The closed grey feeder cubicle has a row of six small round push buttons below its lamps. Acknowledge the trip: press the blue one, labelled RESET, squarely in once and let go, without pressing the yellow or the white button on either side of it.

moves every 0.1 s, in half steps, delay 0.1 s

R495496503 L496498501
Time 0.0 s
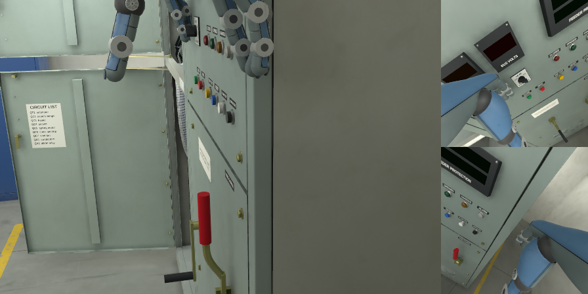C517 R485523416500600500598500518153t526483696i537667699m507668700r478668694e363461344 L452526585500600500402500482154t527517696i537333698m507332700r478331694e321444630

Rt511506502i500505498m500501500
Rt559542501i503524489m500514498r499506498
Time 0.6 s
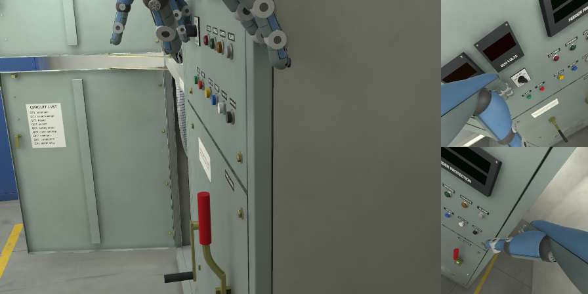C517 R485523416500600500598500518077t630619645i545718667m508727680r472713673e363461344 L452526585500600500402500482154t527517696i537333698m507332699r478331694e321444630

Rt471541476i501509491m500515486r497514487
Rt485510497i502506494m500502498r499505495
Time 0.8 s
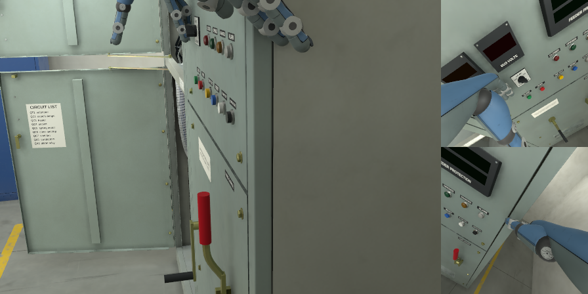C517 R485523416500600500598500518043t601660621i545721664m508738669r470726660e363461344 L452526585500600500402500482154t527517696i537333698m507332699r478331694e321444630

Rt495492512i503492507m500455528r501483514
Rt486482522i504478519m501367524r505410534
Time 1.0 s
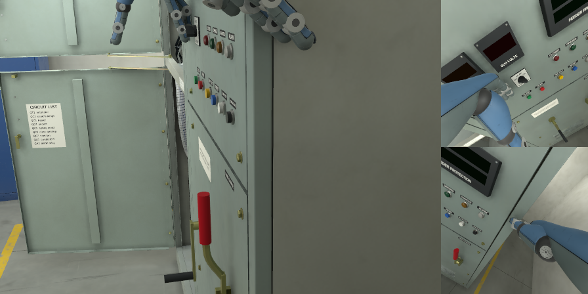C517 R485523416500600500598500518045t599660622i547724660m508738670r470726661e363461344 L452526585500600500402500482154t527517696i537333698m507332699r478331694e321444630

Rt474473525i504469523m501335457r510347490
Rt463476516i502467520m501386410r510365423
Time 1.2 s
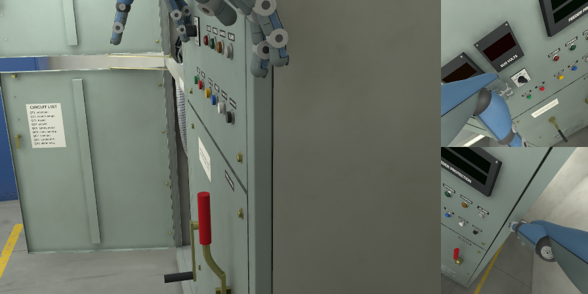C517 R485523416499600500598500518000t589648640i549708676m508637700r473662692e363461344 L452526585500600500402500482154t527517696i537333698m507332699r478331694e321444630

R498496502t474483507i500477512r506435406
Rt486492501i499485507
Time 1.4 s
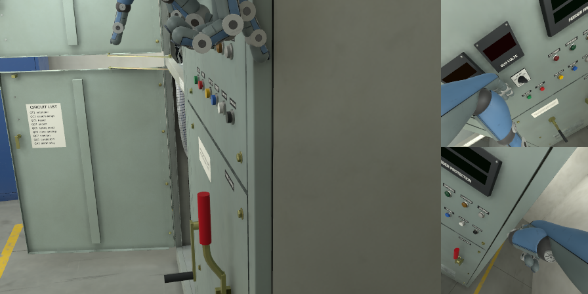C517 R485523416500600500598500518000t559630650i551682690m509563616r481559611e363461345 L452526585500600500402500482154t527517696i537333698m507332699r478331694e321444630

Rt498496500m500500489
Rt500496501m500502492r500500496
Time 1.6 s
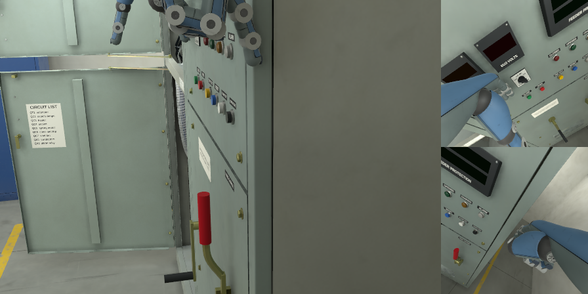C517 R485523416500600500598500518000t556627650i550677692m509562611r482560597e363461344 L452526585500600500402500482154t527517696i537333698m507332699r478331694e321444630

R492498498500494498500t500497501
R483502492501484494500t500498500
